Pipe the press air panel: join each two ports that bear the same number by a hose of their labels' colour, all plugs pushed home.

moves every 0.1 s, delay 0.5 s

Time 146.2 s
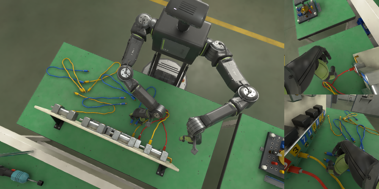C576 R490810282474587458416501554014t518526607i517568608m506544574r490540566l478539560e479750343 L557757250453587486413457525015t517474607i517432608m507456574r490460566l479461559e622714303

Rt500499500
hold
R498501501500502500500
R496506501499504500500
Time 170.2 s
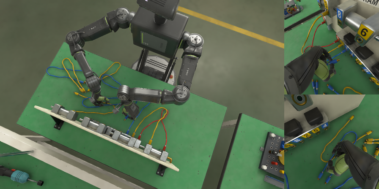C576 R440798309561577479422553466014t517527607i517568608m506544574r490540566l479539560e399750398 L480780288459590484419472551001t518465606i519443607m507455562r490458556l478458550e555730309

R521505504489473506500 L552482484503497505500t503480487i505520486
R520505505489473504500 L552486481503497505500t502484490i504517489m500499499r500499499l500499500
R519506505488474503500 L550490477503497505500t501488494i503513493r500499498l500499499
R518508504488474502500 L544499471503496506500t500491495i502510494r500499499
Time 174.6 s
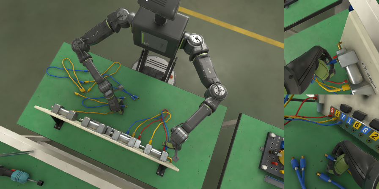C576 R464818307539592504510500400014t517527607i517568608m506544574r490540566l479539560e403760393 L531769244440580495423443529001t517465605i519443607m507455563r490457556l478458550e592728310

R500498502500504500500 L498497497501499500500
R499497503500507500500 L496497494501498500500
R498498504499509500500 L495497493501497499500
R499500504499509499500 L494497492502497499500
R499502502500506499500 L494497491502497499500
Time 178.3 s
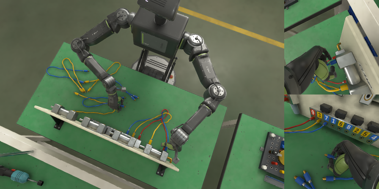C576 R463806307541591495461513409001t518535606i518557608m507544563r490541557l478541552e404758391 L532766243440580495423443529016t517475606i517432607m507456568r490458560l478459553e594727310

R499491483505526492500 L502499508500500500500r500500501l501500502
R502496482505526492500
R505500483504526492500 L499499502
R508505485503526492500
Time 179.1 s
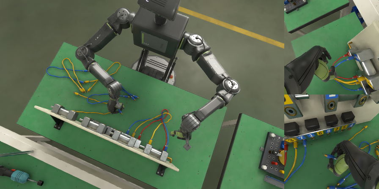C576 R463795295549584477415540466002t517535606i518557608m507546562r490544555l478542551e416755374 L542758257440580494423443529015t517474606i517432607m506456574r490459566l479461559e608726316

R509511489498524491500
R507510489498521492500
R505508491498515495500
R502506493499508498500t501512494i502488493m500499501r500500501
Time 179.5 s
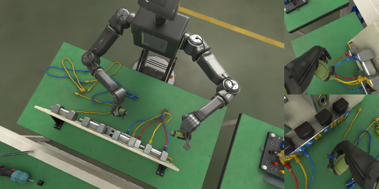C576 R468799288547579460414552502002t517535606i518557608m507546562r490544555l478542551e425759367 L542758257440580494423443529015t517474606i517432607m506456574r490459566l479461559e608726316

R499503496499503499500
R499500498
hold
R499498501
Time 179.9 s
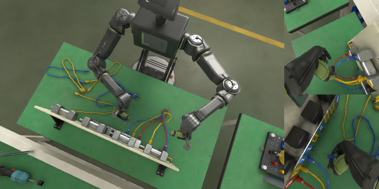C576 R472804282540573444426562528002t517534606i518557608m507546562r490544555l478542551e431763364 L542758257440580494423443529015t517474606i517432607m506456574r490459566l479461559e608726316

hold
hold
R500499501
hold
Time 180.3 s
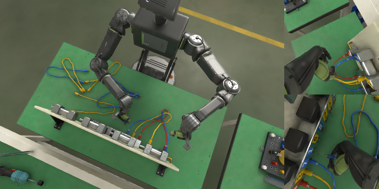C576 R472806280538572441428563530001t517535606i518557608m507545563r490544556l478542551e433764364 L542758257440580494423443529015t517474606i517432607m506456574r490459566l479461559e608725316

hold
hold
hold
hold
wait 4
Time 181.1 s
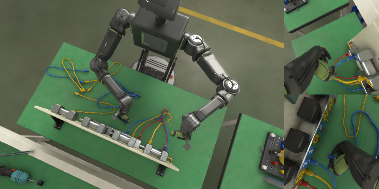C576 R472805280538572441428563530001t517535606i518557608m507545563r490544556l478542551e433764364 L542758257440580494423443529015t517474606i517432607m506456574r490459566l479461559e608726316

hold
hold
hold
hold
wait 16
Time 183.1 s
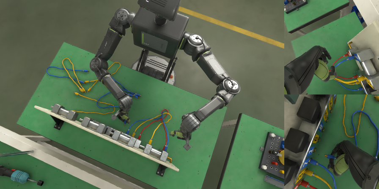C576 R472805280538572441428563530001t516535606i518557608m507545563r490544556l478542551e433764364 L542758257440580494423443529015t517474606i517432607m506456574r490459566l479461559e608726316

hold
hold
hold
hold
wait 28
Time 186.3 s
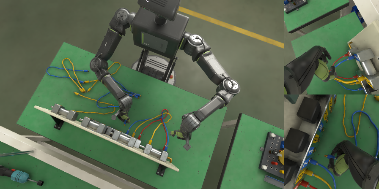C576 R472805280538572441428563530001t516535606i519557608m507545563r490544556l478542551e433764364 L542758257440580494423443529015t517474606i517432607m506456574r490459566l479461559e608726316

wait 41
R496498495501504500500
R493497488503508499500
R493497485503510499500
R494498485502509499500
R494498488
R494498491500502500500
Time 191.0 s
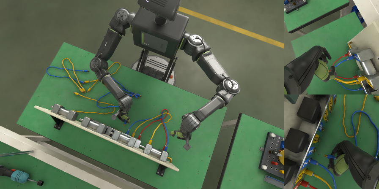C576 R471805279537572441429563532001t516535606i519557608m507545563r490544556l478542551e434763363 L542758257440580494423443529015t517474606i517432607m506456574r490459566l479461559e608726316

R495498493
R496499494
R498499496
Ri503486492 L500499501
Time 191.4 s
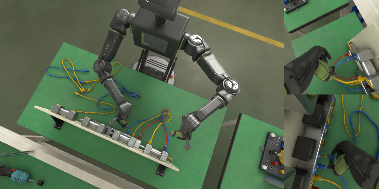C576 R468805272531574440434562542001t516535606i519557608m507545563r490544556l478542551e440760359 L542758257440580494423443529015t517474606i517432607m506456574r490459566l479461559e608726316

Rt504515492i503484490
Rt504517491i504482489
Rt505521488i505479486
R497498499t505523486i505478484
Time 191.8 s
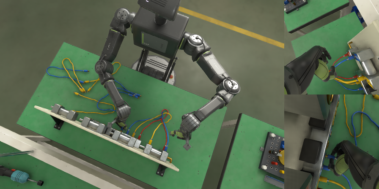C576 R467805270531574440434562543001t516535606i518557608m507545563r490544556l478542551e442759357 L542758257440580494423443529015t517474606i517432607m506456574r490459566l479461559e608725316

R497497498500501500500t505524484i505477483
R496497496501502500500
R496497495501502499500
R496497493501502499500
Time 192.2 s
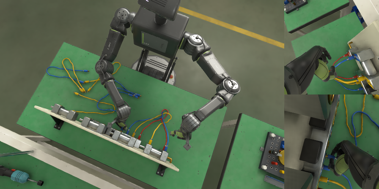C576 R467805269530574440435562543001t515535606i518557608m507545563r490544556l478542551e442759357 L542758257440580494423443529015t517474606i517432607m506456574r490459566l479461559e608726316

R495497491502503499500
R495497490502503500500
R495497490501503500500
R495497491500502500500e511489494
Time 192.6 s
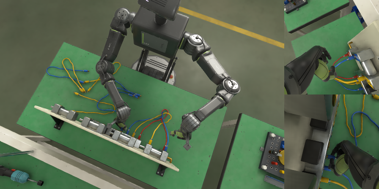C576 R467805269530574440436562545000t514535606i519557608m507545563r490544556l478542551e444758356 L543758257440580494423443529015t517474606i517432607m506456574r490459566l479461559e608726316

R495497490500501500500e510488496
Re508491497
hold
R495497492499500500500
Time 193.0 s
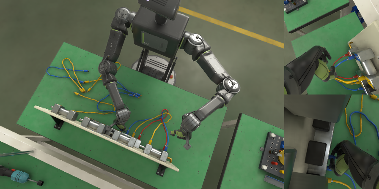C576 R466805267528576442438561550000t513536605i519557608m507545563r490544556l478542551e449756354 L543758258440579494423443529015t517474606i517432607m506456574r490459566l479461559e607726316

hold
hold
R497498497497497501500
R500498502495494502500
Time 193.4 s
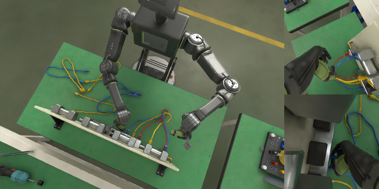C576 R466805267528577442439561551000t511537604i519558608m507545563r490544556l478542551e450754354 L543757258440579494423443529015t517474606i517432607m506456574r490459566l479461559e607725316

R501498504496494501500
R502498505497496501500
R502498505
hold
hold
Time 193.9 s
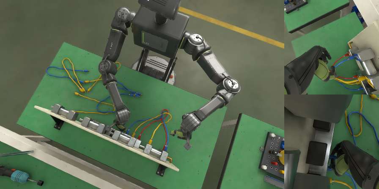C576 R466805267529575440437561547000t513536605i519557608m507545563r490544556l478542551e446755355 L543758257440580494423443529015t517474606i517432607m506456574r490459566l479461559e607726316

hold
R500498502t506523485
R500499501500500500500t505517492i503483489m500500503r500499501l500499501
R500499501t503503498i500498497m500499506r500499504l501498506
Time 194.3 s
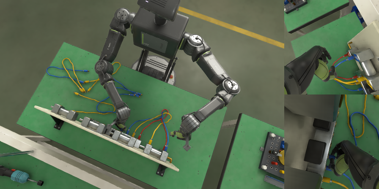C576 R466805267530574439434562543000t514536605i519557608m507545563r490544556l478542551e443756356 L542758257440580494423443529015t517474606i517432607m506456574r490459566l479461559e608725316

Rt503493500i499509499m500499510r500498505l501498505
R501498506t502491501i498511500m500499508r500498507
R501495512500498501500t502490502i498510500r500498506l500500502
R500491519501491503500t500495501i499504501r500498504l500500502
R500486524501483506500t500499500m500500501r500500503
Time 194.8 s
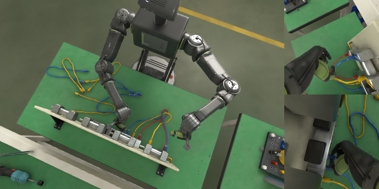C576 R466805267530574440434562543000t515535606i519557608m507545564r490543557l478541551e443756356 L542758257440580494423443529015t517474606i517432607m506456574r490459566l479461559e608725316

R499483526501477508500i500499500r500500501l500500502
R499483526501475509500
R501487528500474509500
R503493530499473509500
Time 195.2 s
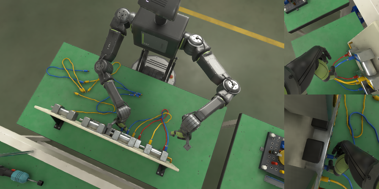C576 R467804270531574441432561541015t517526607i517569608m507543573r490540565l479539557e439756358 L543758257440580494423443529015t517474606i517432607m506456574r490459566l479461559e608725316

R505497532498473509500
R506499532497474508500
R506500532496474508500
R506501531495474508500
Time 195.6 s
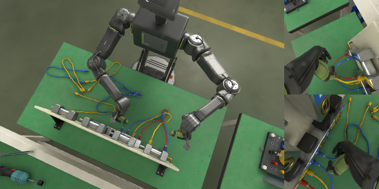C576 R467797281540579454416551516015t517526607i517568608m507543574r490540566l478539559e427753364 L542758257440580494423443529015t517474606i517432607m506456574r490459566l479461559e608725316

R507501531495474507500
R507502531494474506500
R507503531493474506500
R507504531493474505500
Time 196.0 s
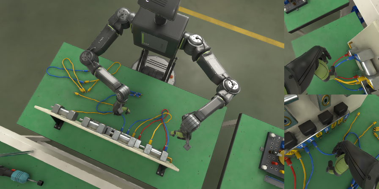C576 R470796295545583468411539479015t517526607i517568608m507543574r490540566l478539559e417752372 L542758257440580494423443529015t517474606i517432607m506456574r490459566l479461559e608725316

R507505530493473504500
R507506530492473504500
R507509529491474503500
R507512527491474501500
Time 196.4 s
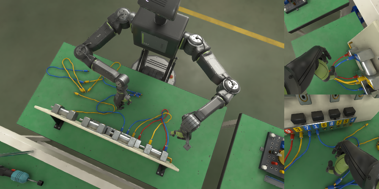C576 R473798308546586478423527442015t517526607i517568608m507543574r490540566l478539559e409752381 L542758257440579494423443529015t517474606i517432607m506456574r490459566l479461559e608726316

R505515523491475500500
R504517518492478500500
R503517511495485500500
R501514505497492500500
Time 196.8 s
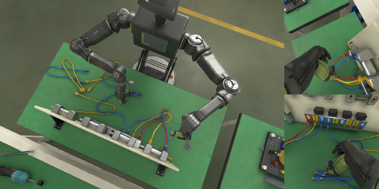C576 R476800321547587487451513414015t517526607i517568608m507543574r490540566l478539559e401754394 L542758257440580494423443529015t517474606i517432607m506456574r490459566l479461559e608726316

R500508502
hold
R500499501
hold
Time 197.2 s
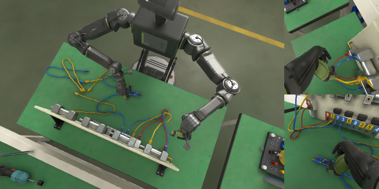C576 R478808330549587493483502401015t517526607i517568608m507543574r490540566l478539559e398756404 L542758257440580494423443529015t517474606i517432607m506456574r490459566l479461559e608726316

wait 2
R500503493502500500500
R499508487505501499500
R499513490506501499500
R500514497505500499500
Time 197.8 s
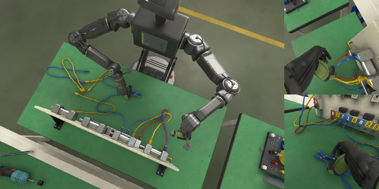C576 R479811331549587494487500401015t517526607i517568608m507543574r490540566l478539559e398757405 L542758257440580494423443529015t517474606i517432607m506456574r490459566l479461559e608726316

R500508498500500500500
R499503495496500501500
R498501491495500501500
R498502487496500501500t499502499
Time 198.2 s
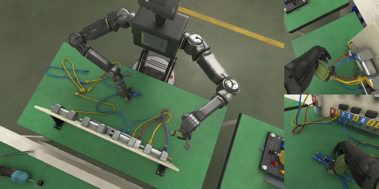C576 R478814327550586499487506401015t517526607i517568608m507543574r490540566l478539559e399758401 L542758257440580494423443529015t517474606i517432607m506456574r490459566l479461559e608725316

R498503487497500500500t499503499
R498503489497500500500t498503499
R498503494
Rt497503500
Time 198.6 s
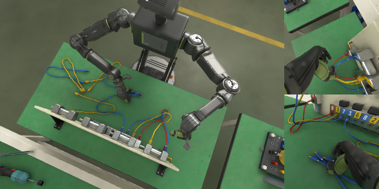C576 R478816325550586497487504401016t518524607i517568608m507543574r490540566l478539559e400759400 L542758258440580494423443529015t517474606i517432607m506456574r490459566l479461559e608725316

hold
Rt496504500
R499504500
R499507500
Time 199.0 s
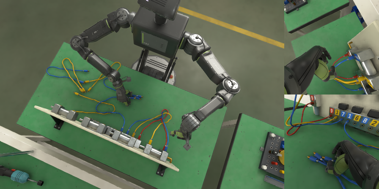C576 R478817320550586495488501401016t519525606i517568608m507543574r490540566l478539559e401760398 L542758257440580494423443529015t517474606i517432607m506456574r490459566l479461559e608726316

R498509500t496504500
R498509500t495505500
hold
hold
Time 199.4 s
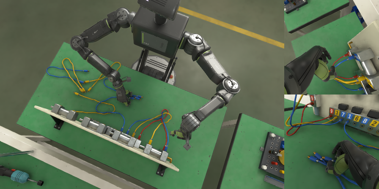C576 R478817320550586494487501401016t519525606i517568608m507543574r490540566l478539559e401760398 L542758257440580494423443529015t517474606i517432607m506456574r490459566l479461559e608726316

R499503498t494505500
R499500497
R499501494499501501500
R498503493
R497505494
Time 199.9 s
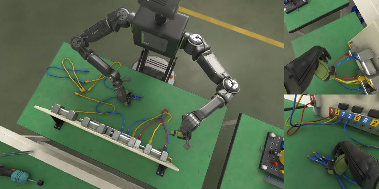C576 R478817320551586495488501401015t519525606i517568608m507543574r490540566l478539559e401760398 L542758258440580494423443529015t517474606i517432607m506456574r490459566l479461559e607726316

R498506496
R498506497
hold
Rt498505499
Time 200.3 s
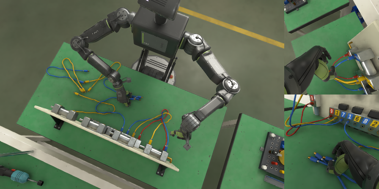C576 R478816318550587494487501401014t516527607i517568608m507543574r490540566l478539559e402760396 L542758257440580494423443529015t517474606i517432607m506456574r490459566l479461559e607726316

hold
hold
hold
R499496501
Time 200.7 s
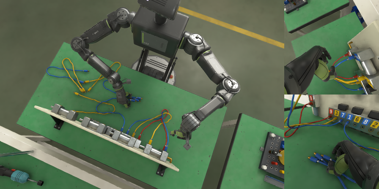C576 R478817317550586494487501401015t516526607i517568608m507543574r490540566l478539559e402760395 L542758258440580494423443529015t517474606i517432607m506456574r490459566l479461559e607726316

R500487502t498506500
R501483504t498504500
R501482507t501500500
R501488507t502496500
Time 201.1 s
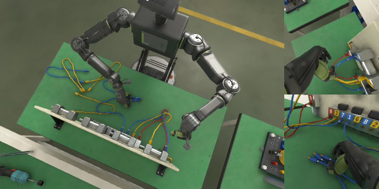C576 R478817317550586494487501401015t517526606i517568608m507543574r490540566l478539559e402760395 L542758257440580494423443529015t517474606i517432607m506456574r490459566l479461559e607726316

hold
hold
hold
R490503515500492510500t501499500e495486504
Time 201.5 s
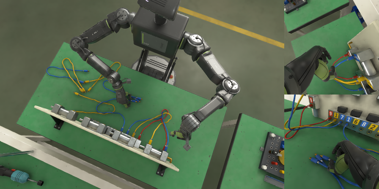C576 R478812317550587494487501401010t515531606i517568608m507543574r490540566l478539559e401757396 L542758257440580494423443529015t517474606i517432607m506456574r490459566l479461559e608726316

R480508530501486519500e491477510
R478510531500488515500
R482512525500493506500
R489513515
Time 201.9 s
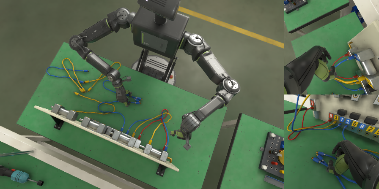C576 R478810319550587494487500401013t516527606i517568608m507543574r490540566l478539559e401757397 L542758257440580494423443529015t517474606i517432607m506456574r490459566l479461559e608725316

R497511507
R507507512500498500500
R516502521500496500500
R521500527500494500500
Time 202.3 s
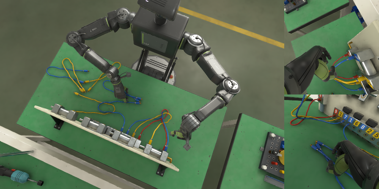C576 R470814329533595500502500400014t517527606i517568608m507543574r490540566l478539559e397751404 L542758257440580494423443529015t517474606i517432607m506456574r490459566l479461559e608726316

R522500529500493499500t500499501
R521499527501494499500i500499500
R519499523501495500500
R513495513
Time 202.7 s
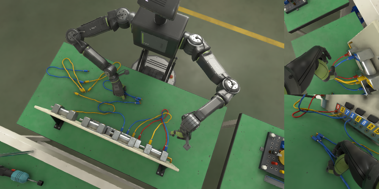C576 R470818334532595501505500400014t517527606i517568607m507543574r490540566l478539559e396753406 L542758257440580494423443529015t517474606i517432607m506456574r490459566l479461559e608726316

R507489503
R505481488500502500500
R505476474500504500500e506487475
R507480459500508500500e511490465
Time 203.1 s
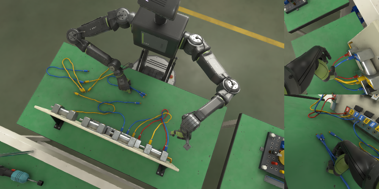C576 R479818346532594505514500401014t517526606i517568607m507543574r490540566l478539559e397756407 L542758257440580494423443529015t517474606i517432607m506456574r490459566l479461559e608726316

R510488449500512498500e517497460
R514498448500514489500
R516506455499513482500
R509509471499508486500
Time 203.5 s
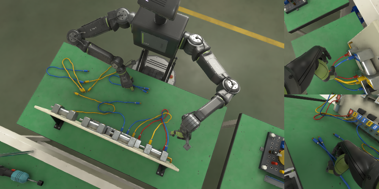C576 R483812344532595505514500401014t517526607i517567607m507543574r490540566l478539559e398753401 L542758257440580494423443529015t517474606i517432607m506456574r490459566l479461559e608726316

R500506486
R497503496499501499500
hold
hold
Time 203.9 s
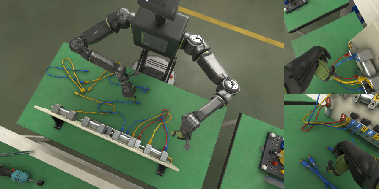C576 R488809322542591499496501400014t517526607i517567607m507543574r490540566l478539559e405757388 L543758257440580494423443529015t517474606i517432607m506456574r490459566l479461559e608726316

R500499501
hold
R499502497499501500500
R497506494499502500500
